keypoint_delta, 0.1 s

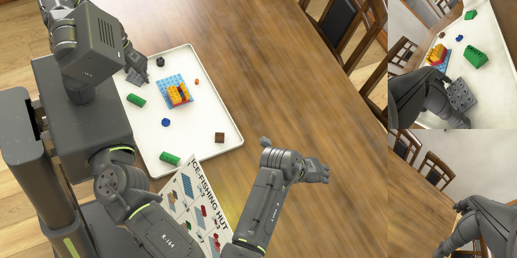R 300 1181 522, 0 100 0, 93 0 36, 81, tips 13 -10 103, 18 89 104, 3 90 105, -11 90 102, -24 88 86. L -151 1604 1099, 1 100 0, -87 0 49, 53, tips 12 6 104, 12 -83 106, 5 -37 62, -8 -33 55, -18 -33 50. Base. Camera 2377, 3 88 48, 100 -3 0

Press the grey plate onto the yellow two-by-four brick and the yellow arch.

R500500500 L500502500518500490482501510t501485502i501514502m500500497r500500498l500500498 B500500500
